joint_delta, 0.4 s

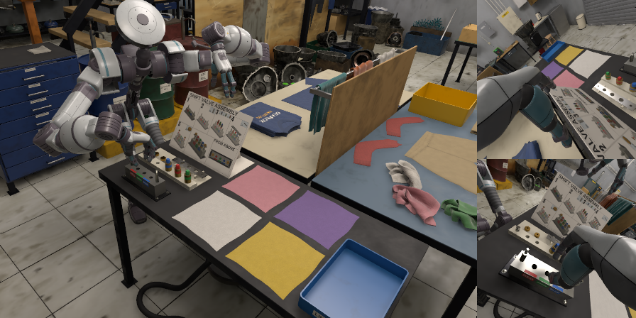R joints 95 44 -37 90 107 -103 -62, 725 -238 135, -3 8 -100, -29 95 9, 35, tips 21 31 153, 30 86 154, 5 85 155. L joints 138 57 -68 125 79 -98 64, 637 193 344, 0 0 -100, -100 0 0, 119, tips 22 14 152, 30 -130 154, 6 -130 154. Torso joints 287. Base. Camera 1962 -606 941, -69 48 -53, 54 84 5

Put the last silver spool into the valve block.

R504511496578501515563501t500500500i500500500m500500500 L501500501500501500500500
